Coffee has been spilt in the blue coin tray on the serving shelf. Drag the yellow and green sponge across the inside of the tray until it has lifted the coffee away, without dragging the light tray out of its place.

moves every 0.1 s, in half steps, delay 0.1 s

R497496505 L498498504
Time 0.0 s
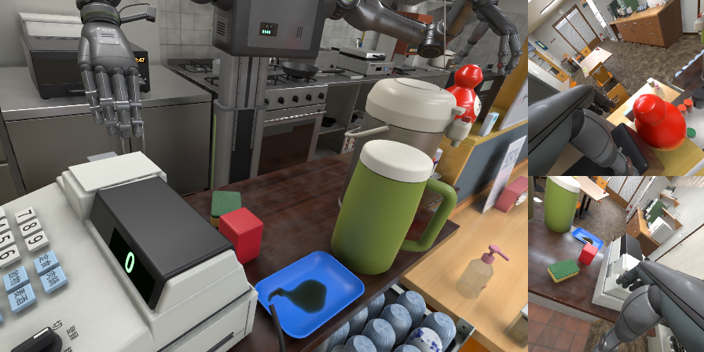C530 R439560393500600500549500413114t518487647i525624648m505625649r485625645l467623622e362470461 L668525495500600500451500587114t518513647i525376648m505376649r485375645l467377622e672519588

R500498509500496500500t500503501i500496501m500496500r500496500l500497501
R506500517498490499500t500507501i500493501m500493500r500493500l500495503
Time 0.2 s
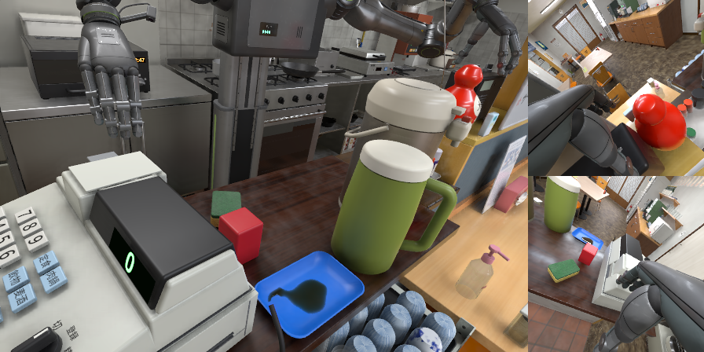C530 R440560394500600500549500413114t518488647i525623649m505624649r485624645l467622623e362470461 L668525495500600500451500587114t518513647i525376648m505376649r485375645l467377622e672519588

R517506528498480499500t500510501i500490500m500490500r500490500l500493504 L501498503
R528512541498470499500t500511500i500490500m500489500r500490500l500494503
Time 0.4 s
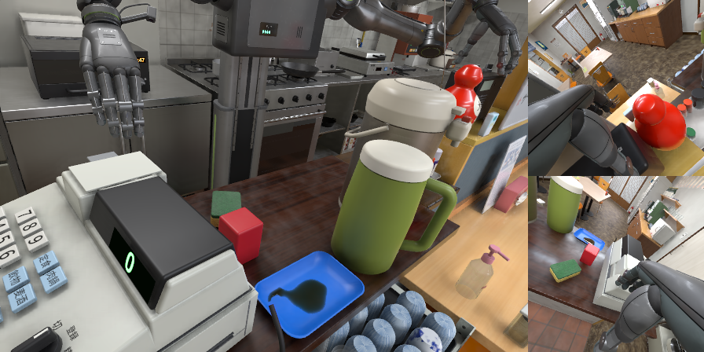C530 R440560395500600500553500415105t518494648i525616650m505618649r485618645l466618625e363469461 L668525495500600500451500587114t518513647i525376648m505376649r485375645l467377622e672519588

R539518545498462499500t500505501i500499500m500499500r500495500
R546522546498456499500t500518501i500492501m500495500r500496500l500497501
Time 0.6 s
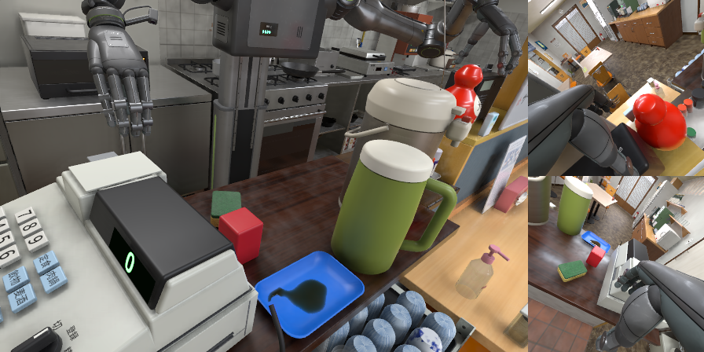C530 R444562398500600499561499420095t518500648i525612649m505613649r485613645l467612628e360476462 L668525495500600500451500587114t518513647i525376648m505376649r485375645l467377622e672519588

R551526540499454497500t500501500i500498500m500498500
R558530532499452497500t500503500i500498500m500498500
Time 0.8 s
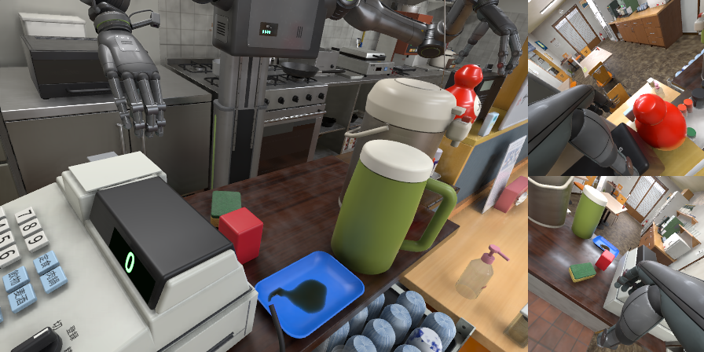C530 R447564401500600499570499429083t518509649i525608650m505611649r485611645l468609629e358489463 L668525495500600500451500587114t518513647i525376648m505376649r485375645l467377622e672519588

R564532521501452498500t501515499i500491500m500493500
R568536510500450500500t500500499i500499500m500499500
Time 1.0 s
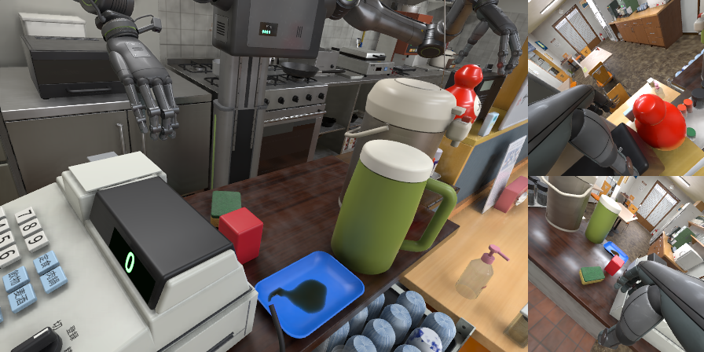C530 R452567403501600499579498438083t518508649i525607650m505610649r485611645l468608629e358504463 L668525495500600500451500587114t518513647i525376648m505376649r485375645l467377622e672519588

R570538502500450500500t500510500i500494500m500495500
R572540494500452500500t499487499i500506499m500503500
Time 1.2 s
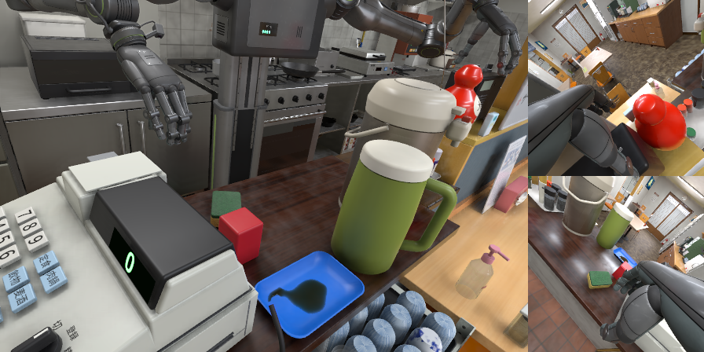C530 R457570403501600499586499449077t518512649i525605650m505608649r485611645l468608629e362521461 L668525495500600500451500587114t518513647i525376648m505376649r485375645l467377622e672519588

R575540489500452500500
R575542484500452500500t500489499
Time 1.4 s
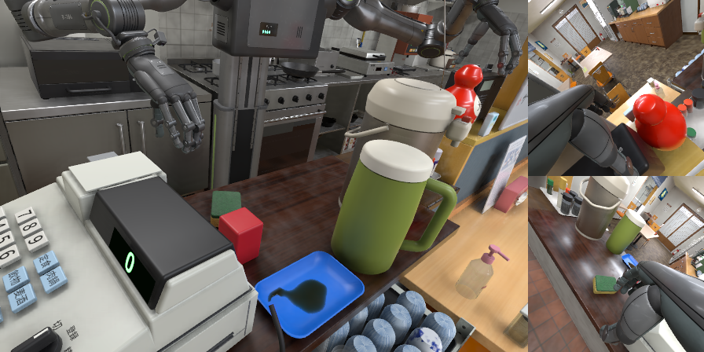C530 R463573402501600499592499461084t518506648i525608649m505609649r485611645l468608629e369535458 L668525495500600500451500587114t518513647i525376648m505376649r485375645l467377622e672519588

R577542481500452500500i500502500
R577544476499452502500
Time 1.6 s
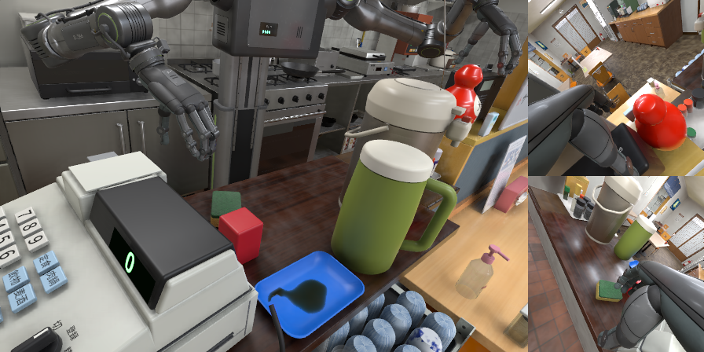C530 R469577401501600500596499474090t518502648i525609649m505610649r485611645l468608629e379546454 L668525495500600500451500587114t518513647i525376648m505376649r485375645l467377622e672519588

R578544475499452502500
R579544473499452502500
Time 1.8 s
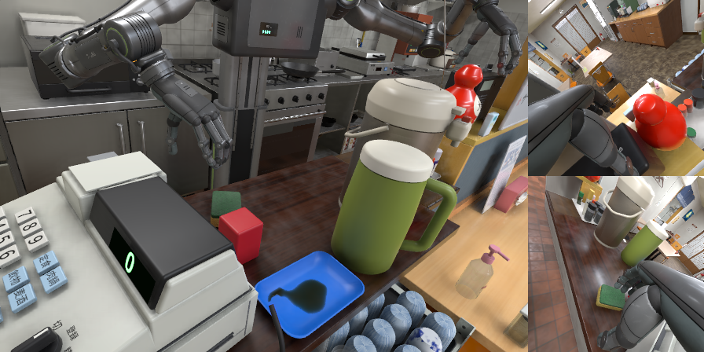C530 R475580398501600500599499487090t518502648i525610649m505610649r485611645l468608629e390555450 L668525495500600500451500587114t518513647i525376648m505376649r485375645l467377622e672519588

R577542472499454502500
R575540473500456500500
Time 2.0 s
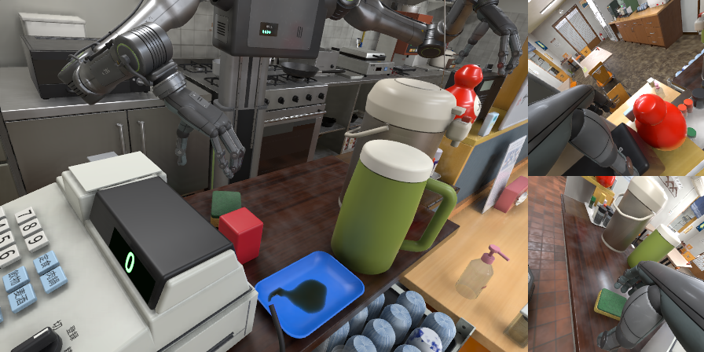C530 R482584396500600500600500500090t518502648i525610649m505610649r485611645l468608629e401562447 L668525495500600500451500587114t518513647i525376648m505376649r485375645l467377622e672518588

R564534476500462500500
R547528480500472500500
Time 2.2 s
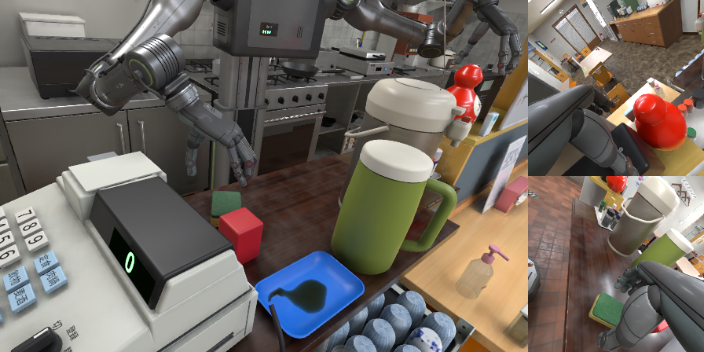C530 R488587394500600500599500512090t518502648i525610649m505610649r485611645l468608629e411566444 L668525495500600500451500587114t518513647i525376648m505376649r485375645l467377622e672518588

R529516489497482501500
R514508496
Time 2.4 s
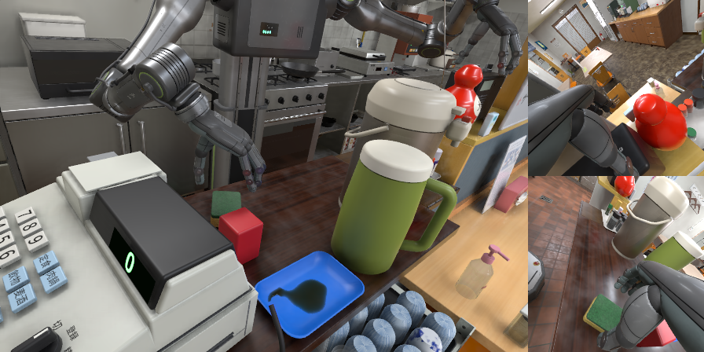C530 R491589392500600500598500518090t518502648i525610649m505610649r485611645l468608629e416567443 L668525495500600500451500587114t518513647i525376648m505376649r485375645l467377622e672518588

hold
hold
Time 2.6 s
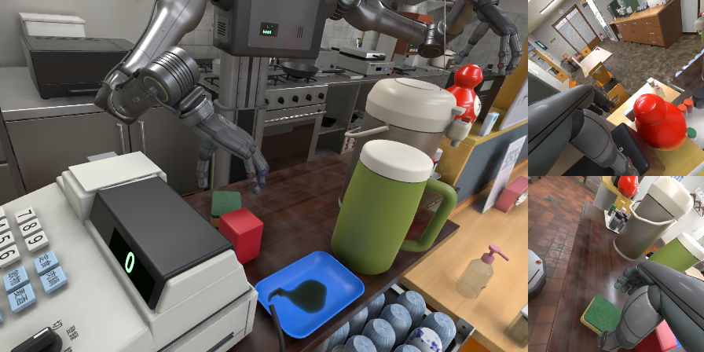C530 R491590392500600500598500519090t518502648i525610649m505610649r485611645l468608629e418568442 L668525495500600500451500587114t518513647i525376648m505376649r485375645l467377622e672518588

hold
hold
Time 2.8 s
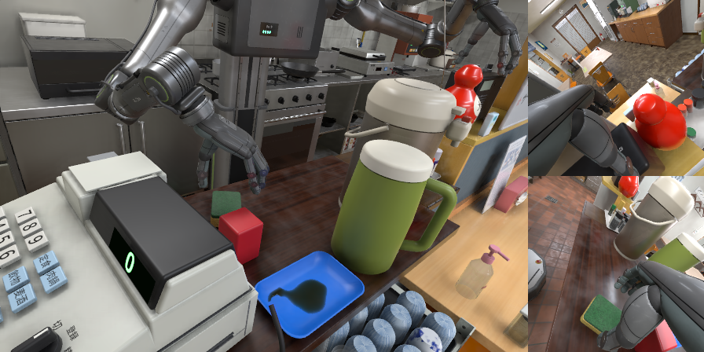C530 R491590392500600499598500519090t518502648i525610649m505610649r485611645l468608629e418568442 L668525496500600500451500587114t518513647i525376648m505376649r485375645l467377622e672518588

hold
hold
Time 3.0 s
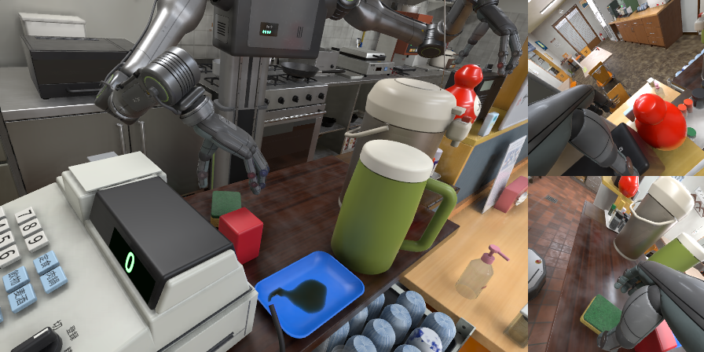C530 R492590392500600499598500519090t518502648i525610649m505610649r485611645l468608629e418568442 L668525495500600500451500587114t518513647i525376648m505376649r485375645l467377622e672518588

hold
R496496503 L496498503
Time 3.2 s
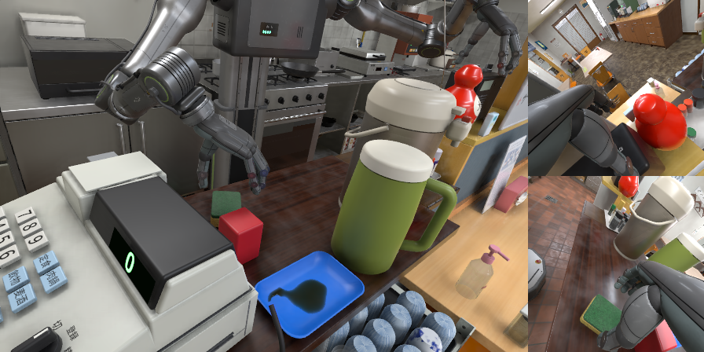C530 R492590392500600499598500519090t518502648i525610649m505610649r485611645l468608629e418568442 L668525495500600500451500587114t518513647i525376648m505376649r485375645l467377622e672518588

hold
hold
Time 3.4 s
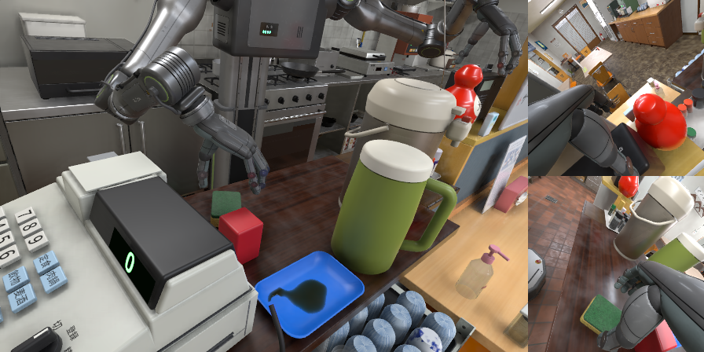C530 R491590392500600499598500519090t518502648i525610649m505610649r485611645l468608629e417568442 L668525495500600500451500587114t518513647i525376648m505376649r485375645l467377622e672518588

hold
R497502501t500501500l499501500
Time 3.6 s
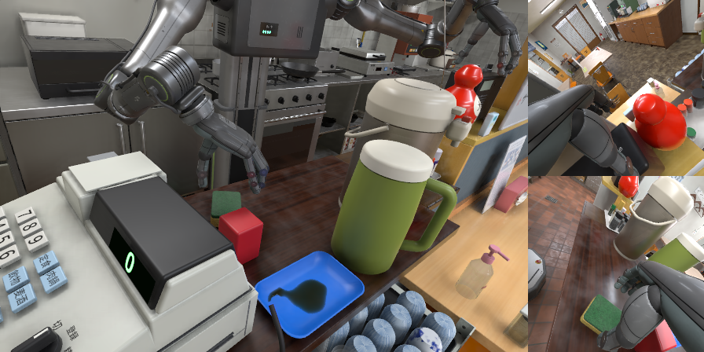C530 R491590392500600499598500519090t518502648i525610649m505610649r485611645l468608629e417567442 L668525495500600500451500587114t518513647i525376648m505376649r485375645l467377622e672518588

R498520499503500499500t500504500i500496500m500496500r500496500l499500500
R499540497t500505500i500498500m500499500r500495500
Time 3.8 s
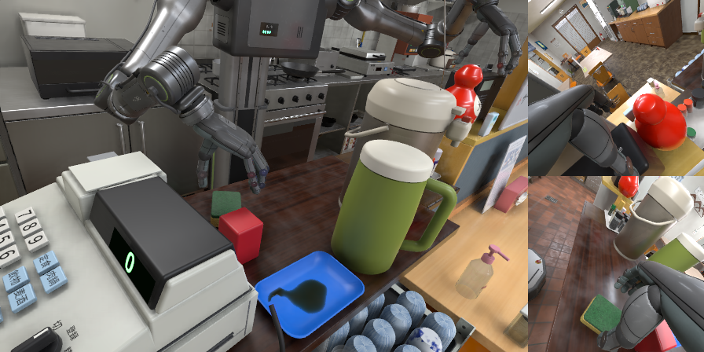C530 R491590392500600499598500519088t518503648i525609649m505609649r485610645l467608629e417568443 L668525495500600500451500587114t518513647i525376648m505376649r485375645l467377622e672518588

R499556497t501517501i500492501m500495500
R499562497t500502500i500498500m500498500r500499500
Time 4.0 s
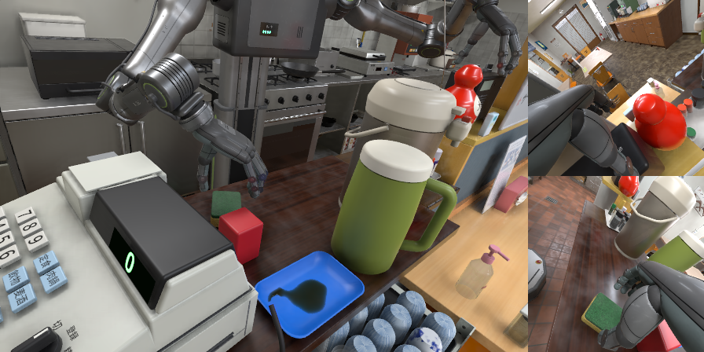C530 R491594392500600501598500519081t518508648i525606649m505608649r485606645l467608629e419569444 L668525495500600500451500587114t518513647i525376648m505376649r485375645l467377622e672518588

R498554499t500507500i500496500m500497500r500499500
R499542502t499493499i500501499m500499500
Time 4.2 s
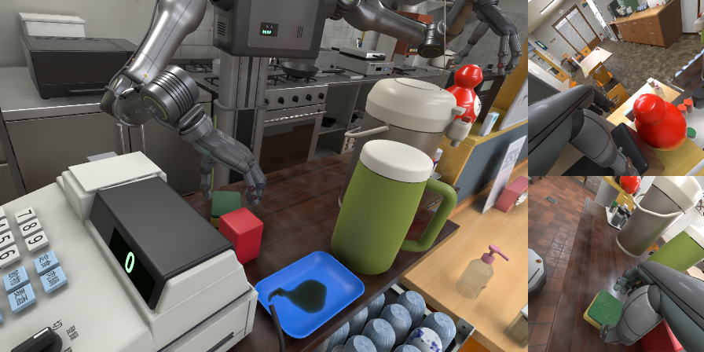C530 R491599391500600501598500519076t518511648i525604650m505606649r485606645l467608629e420571445 L668525495500600500451500587114t518513647i525376648m505376649r485375645l467377622e672518588

R498524504i500501500
Ri500502500
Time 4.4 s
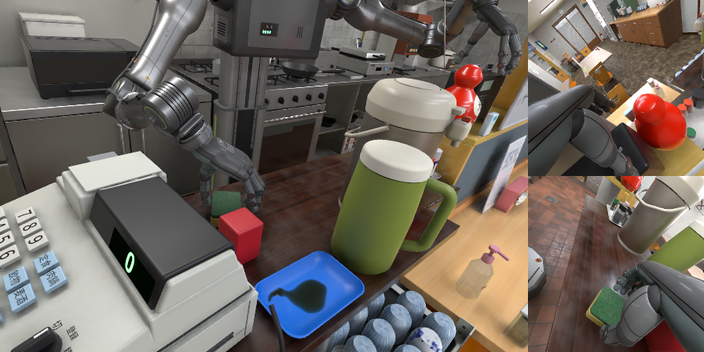C530 R492602391500600501598500519078t518509648i525604649m505605649r485606645l467608629e420573447 L668525495500600500451500587114t518513647i525376648m505376649r485375645l467377622e672518588

hold
hold
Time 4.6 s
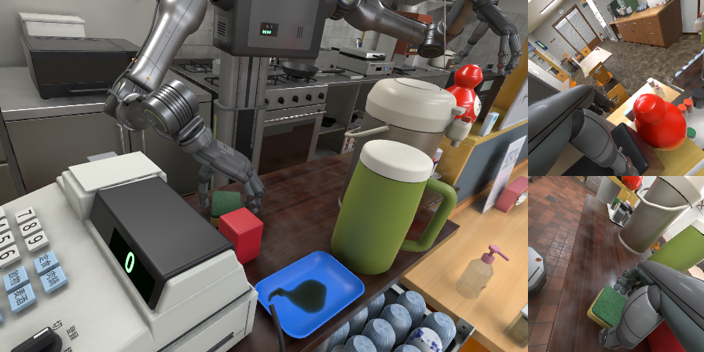C530 R491603391500600501598500519080t518507648i525605649m505605649r485606645l467608629e420573447 L668525495500600500451500587114t518513647i525376648m505376649r485375645l467377622e672518588

hold
Rt500505500i500497500m500497500r500497500l501494501
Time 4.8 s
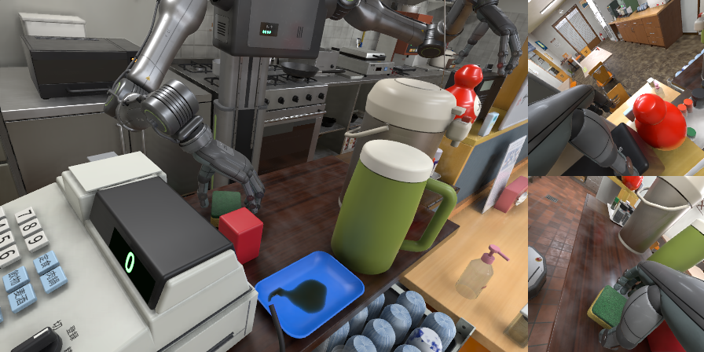C530 R491603391500600501598500519080t517507648i525605649m505605649r485606645l467608629e420573447 L668525495500600500451500587114t518513647i525376648m505376649r485375645l467377622e672518588

Rt500509500i500494500m500493500r500493500l501491501
Rt500511500i500491500m500490500r500490500l500489500
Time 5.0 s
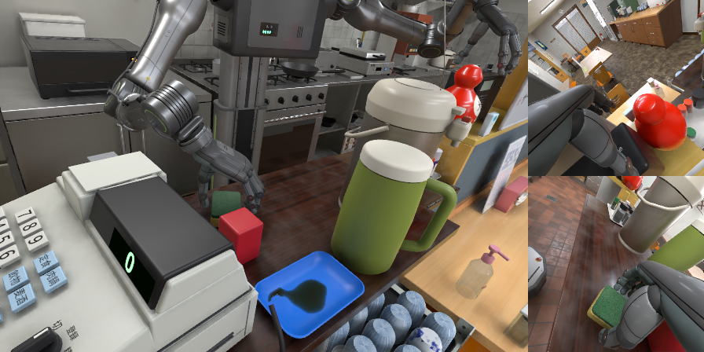C530 R491603391500600501598500519073t518511648i525602649m505602649r485603645l468602630e420573447 L668525495500600500451500587114t518513647i525376648m505376649r485375645l467377622e672518588

Rt500505500i500489500m500489500r500489500l500496500
Rt500503500i500495500m500495500r500495500l500497500
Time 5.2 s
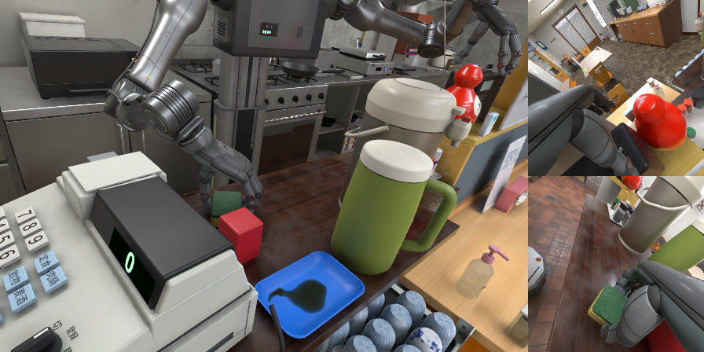C530 R491603391500600501598500519062t518516648i525596649m505595649r485595645l467596630e420573447 L668525495500600500451500587114t518513647i525376648m505376649r485375645l467377622e672518588

R500496500t500503500i500495500m500496500r500496500l500497500
R500482500
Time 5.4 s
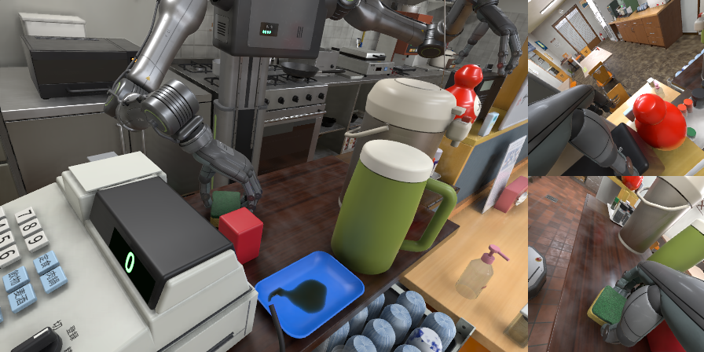C530 R491603391500600501598500519060t518516648i525594649m505593649r485593645l467595630e420573447 L668525495500600500451500587114t518513647i525376648m505376649r485375645l467377622e672518588

R504460500498504499500t500504500
R519430499497510501500t501502500r500497500l500498500
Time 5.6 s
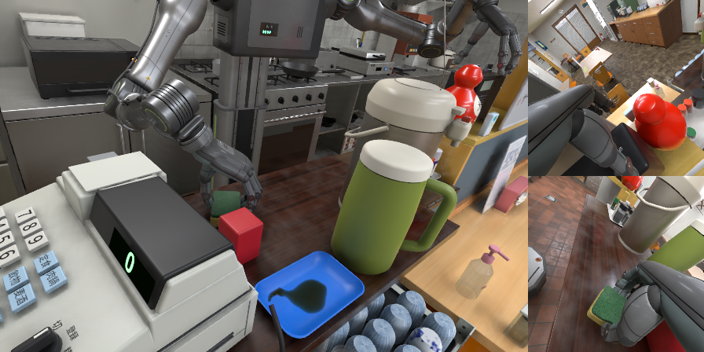C530 R492601391500600500598500519058t517516648i525593649m505592649r485592645l467593630e420572446 L668525495500600500451500587114t518513647i525376648m505376649r485375645l467377622e672518588

R535406494499518502500t501505500i500497500m500498500r500495500l500495500
R556392485499528502500r500495500
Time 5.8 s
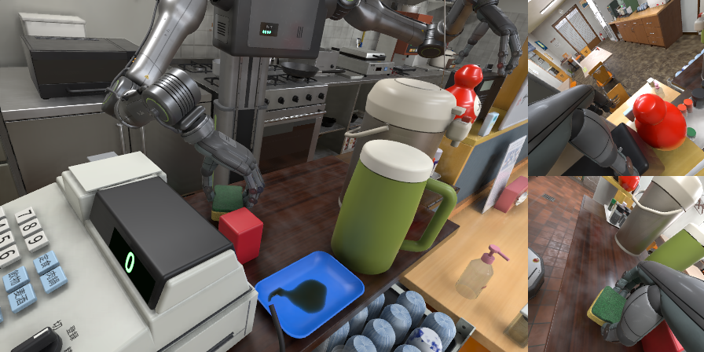C530 R494594391500600500599500515058t518517648i525593650m505591649r485590645l467592630e420570444 L668525495500600500451500587114t518513647i525376648m505376649r485375645l467377622e672518588

R569392474501538503500
R580404459500542500500t500505499i500497499m500498499r500497500l500498500
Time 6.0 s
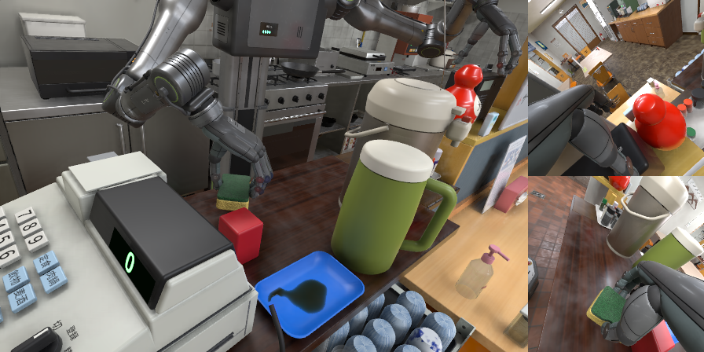C530 R499586389499600500600501506056t518518648i525592650m505591649r485587645l467589630e424568440 L668525495500600500451500587114t518513647i525376648m505376649r485375645l467377622e672518588

R581420444500546500500
R581442428500546500500t500505500
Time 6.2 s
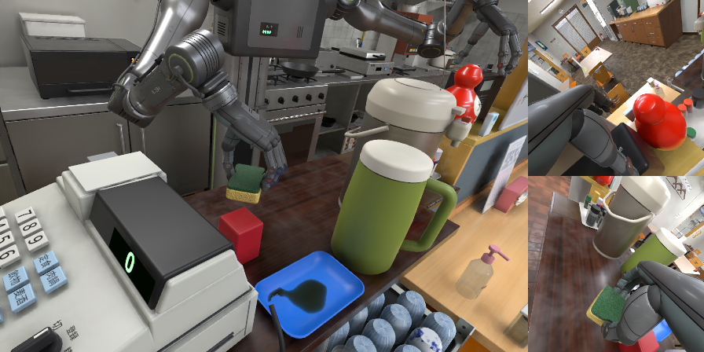C530 R505579385499600500600501494054t518519648i525591649m505590649r485586645l467588630e430566436 L668525495500600500451500587114t518513647i525376648m505376649r485375645l467377622e672518588

R577462414500548500500
R574486404500548500500i500498500
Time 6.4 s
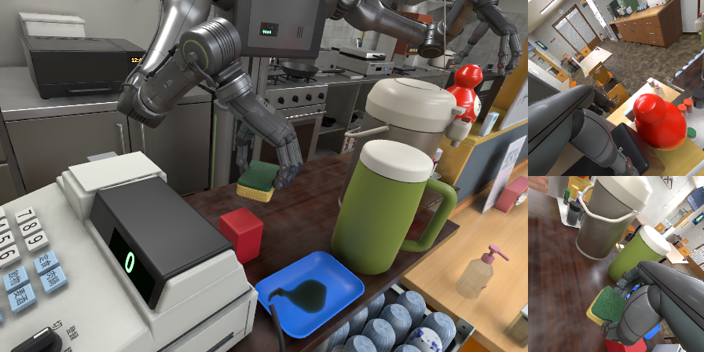C530 R512575379499600501598502481053t518519648i525591649m505590649r485586645l467588630e438564432 L668525495500600500451500587114t518513647i525376648m505376649r485375645l467377622e672518588

R571504395498548499500m500498500r500498500l500499500
R568524394497548501500
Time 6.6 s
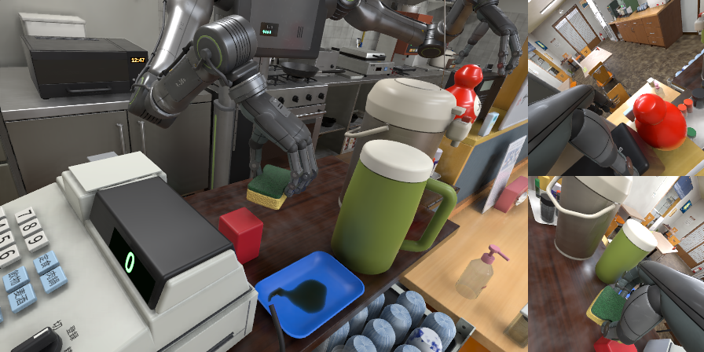C530 R518575371499600502595502468053t518519648i525591649m505590649r485586645l467587630e446562430 L668525495500600500451500587114t518513647i525376648m505376649r485375645l467377622e672518588

R563540391496546500500t500503499
R559554393496546500500l500499500
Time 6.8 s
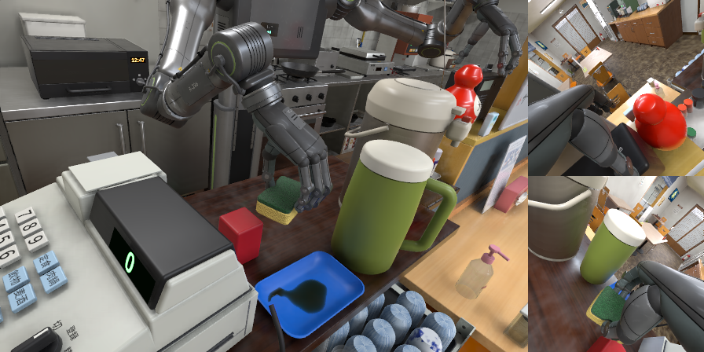C530 R523577362499600502590502456053t519519648i525590649m505589649r485585645l467587630e453560428 L668525495500600500451500587114t518513647i525376648m505376649r485375645l467377622e672518588

R553566395496546500500t499502500
R550570402496544498500
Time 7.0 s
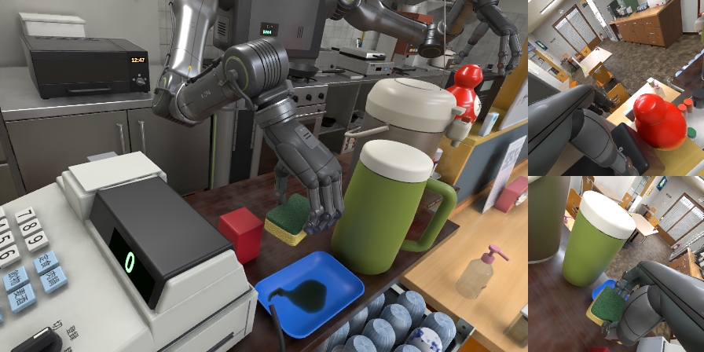C530 R528582353499600502583502445053t518518648i525590649m505589649r485585645l467586630e460559427 L668525495500600500451500587114t518513647i525376648m505376649r485375645l467377622e672518588

R543570410496540500500
R532560429496532500500
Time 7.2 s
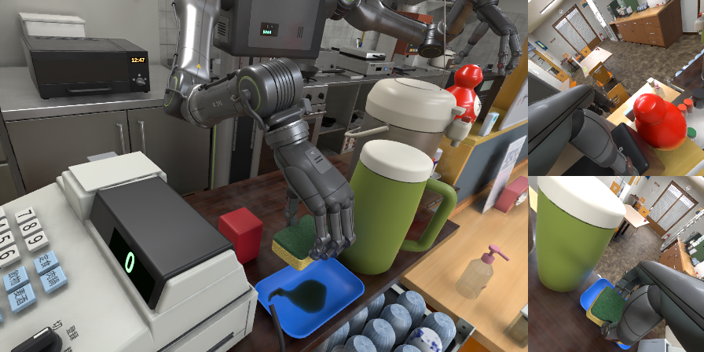C530 R532587345500600502576502436054t518517648i525590649m505589649r485585645l467586630e466557426 L668526495500600500451500587114t518513647i525376648m505376649r485375645l467377622e672518588

R521546450496524500500
R509528471
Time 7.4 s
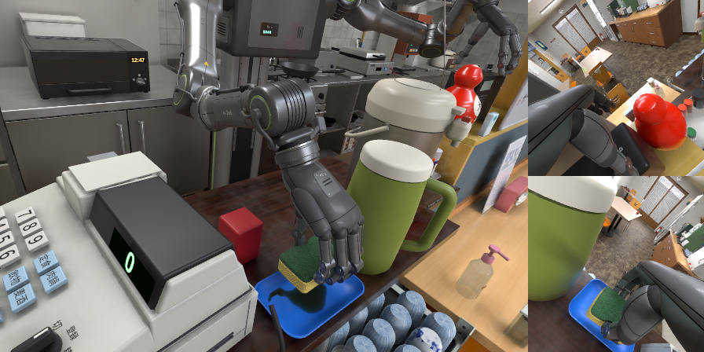C530 R535591340499600502571502430054t518517648i525590649m505589649r485585645l467586630e470555426 L668526495500600500451500587114t518513647i525376648m505376649r485375645l467377622e672518588

Rt500503500
Ri500499500
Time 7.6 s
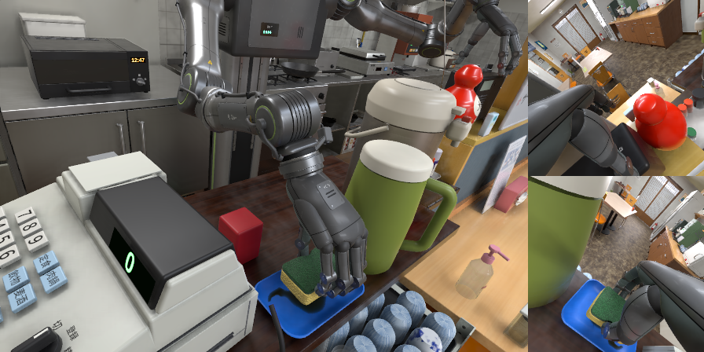C530 R535593338500600501569501428054t518517648i525590649m505589649r485585645l467586630e471554426 L668526495500600500451500587114t518513647i525376648m505376649r485375645l467377622e672518588

hold
hold
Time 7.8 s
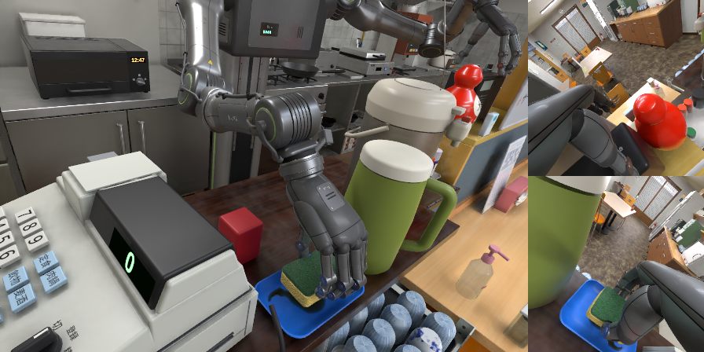C530 R535593338500600500569501428055t518517648i525590649m505589649r485585645l467586630e471554426 L668525496500600500451500587114t518513647i525376648m505376649r485375645l467377622e672518588

hold
R498512499498498499500
R499524497498494499500
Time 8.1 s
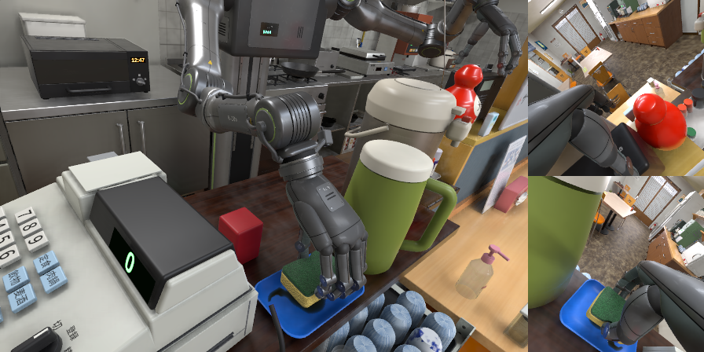C530 R535593338500600500569500428055t518517648i525591649m505589649r485585645l467586630e471555426 L668526495500600500451500587114t518513647i525376648m505376649r485375645l467377622e672518588

R499534497498492499500
R498536499
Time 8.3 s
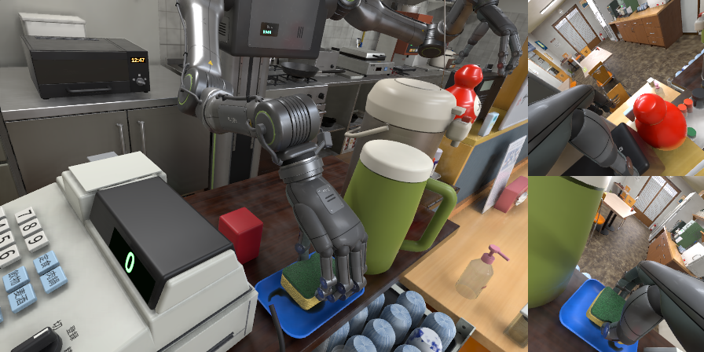C530 R535596338500600500570500429055t518517648i525591649m505589649r485585645l467586630e471555426 L668526496500600500451500587114t518513647i525376648m505376649r485375645l467377622e672518588

R498530499
R497524501
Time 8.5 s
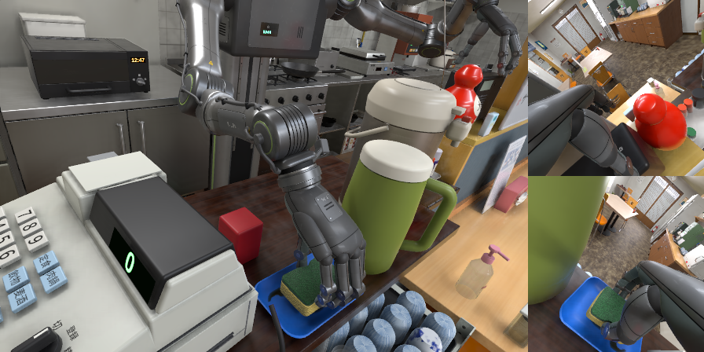C530 R536599338500600500572500430055t518517648i525591649m505589649r485585645l467586630e472555426 L668525495500600500451500587114t518513647i525376648m505376649r485375645l467377622e672518588

R497516501
R496510503
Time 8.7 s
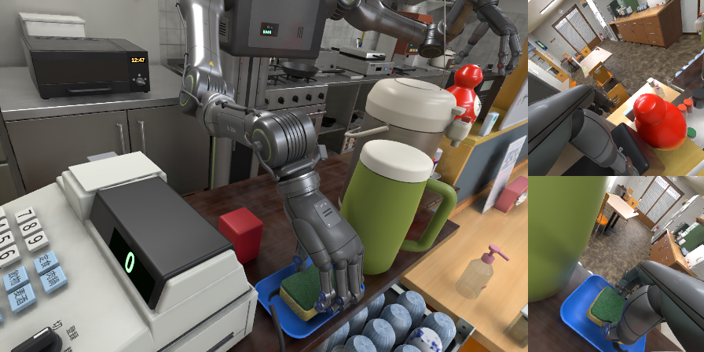C530 R536601338500600499572500430055t518517648i525591649m505589649r485585645l467586630e472555427 L668526495500600500451500587114t518513647i525376648m505376649r485375645l467377622e672518588

R496506503
R496506503
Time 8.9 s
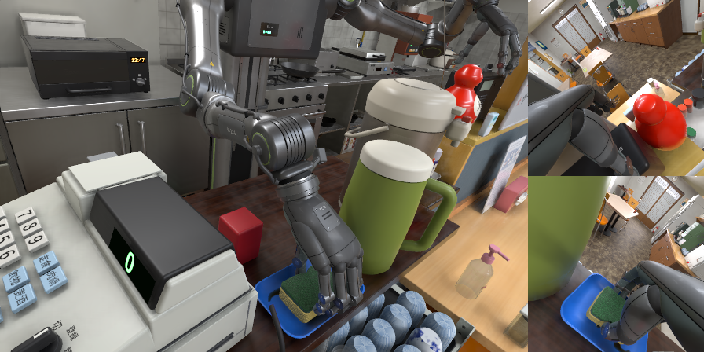C530 R536602338500600499572500431055t518517648i525591649m505589649r485585645l467586630e472556427 L668525495500600500451500587114t518513647i525376648m505376649r485375645l467377622e672518588

hold
hold
